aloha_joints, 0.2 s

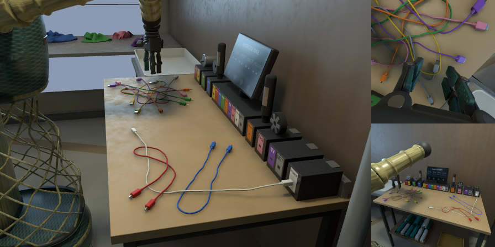R joints 108 13 65 106 -77 -66 -117, 626 129 82, 0 0 -100, -40 92 0, 55. Torso joints 659. Base. Camera 564 -1401 523, 13 89 -43, 99 -13 2
[1.893, 0.229, 1.127, 1.856, -1.352, -1.146, -2.047, 0.49, 0.659, 0.000, 0.000, 0.000]

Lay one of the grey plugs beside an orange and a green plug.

[1.875, 0.214, 1.121, 1.855, -1.371, -1.133, -2.082, 0.49, 0.659, 0.000, 0.000, 0.000]
